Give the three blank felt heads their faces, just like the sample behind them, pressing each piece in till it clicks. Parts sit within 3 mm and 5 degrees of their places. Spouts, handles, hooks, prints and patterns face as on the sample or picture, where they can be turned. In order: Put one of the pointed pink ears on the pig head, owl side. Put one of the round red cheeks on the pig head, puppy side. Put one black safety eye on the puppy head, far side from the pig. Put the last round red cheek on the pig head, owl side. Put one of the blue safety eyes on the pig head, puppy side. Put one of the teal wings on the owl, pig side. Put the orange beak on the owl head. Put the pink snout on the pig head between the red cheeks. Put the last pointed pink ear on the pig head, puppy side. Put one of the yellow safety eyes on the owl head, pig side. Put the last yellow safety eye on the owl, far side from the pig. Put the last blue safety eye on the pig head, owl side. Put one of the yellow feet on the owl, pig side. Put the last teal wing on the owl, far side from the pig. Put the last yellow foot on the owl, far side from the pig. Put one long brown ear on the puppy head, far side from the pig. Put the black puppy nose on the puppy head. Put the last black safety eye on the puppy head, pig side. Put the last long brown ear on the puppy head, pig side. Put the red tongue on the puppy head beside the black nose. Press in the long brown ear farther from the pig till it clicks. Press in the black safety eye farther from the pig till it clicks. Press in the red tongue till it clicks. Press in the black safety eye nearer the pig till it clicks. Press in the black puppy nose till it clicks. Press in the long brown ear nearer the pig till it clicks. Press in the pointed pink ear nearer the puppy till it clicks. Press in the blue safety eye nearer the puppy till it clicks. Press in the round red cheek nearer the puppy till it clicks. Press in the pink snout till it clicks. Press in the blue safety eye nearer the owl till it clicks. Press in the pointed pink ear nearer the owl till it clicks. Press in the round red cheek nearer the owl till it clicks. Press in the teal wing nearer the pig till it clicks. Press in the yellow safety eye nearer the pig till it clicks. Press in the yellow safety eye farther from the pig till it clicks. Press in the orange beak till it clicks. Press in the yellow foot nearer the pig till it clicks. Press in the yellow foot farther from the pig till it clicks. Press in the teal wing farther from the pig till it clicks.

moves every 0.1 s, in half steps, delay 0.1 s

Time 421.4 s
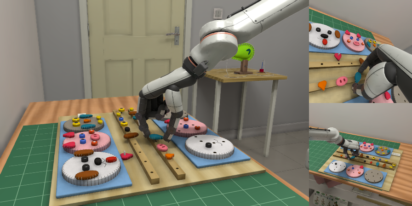C516 R503568424496600503406496534020t521538677i522597678m509561597r486557587l470557578e632465431

R513460528500490500500t500507499i500494499m500500496r500501496l500501497
R518468548500484500500
R522484559500478500500t501506499m500501497r499501498l500501498
R526496567500474500500i501494499m500502498r499502498
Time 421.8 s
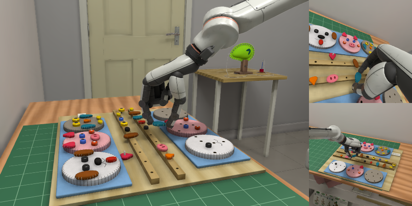C516 R507562433496600503403496523019t521539677i521596678m509562593r486558583l470558575e639462434

R525496565498474500500
R525496561498478500500
R524498559500478500500
R525500561500478500500
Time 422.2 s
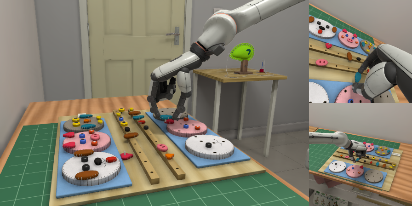C516 R512562445496600501400496507019t522539677i522596678m509563592r485559582l469558574e642461437

R525498561500478498500
R525498561500476498500t500506499i500494499r500501499
R526500567500474500500
R527500572500472500500
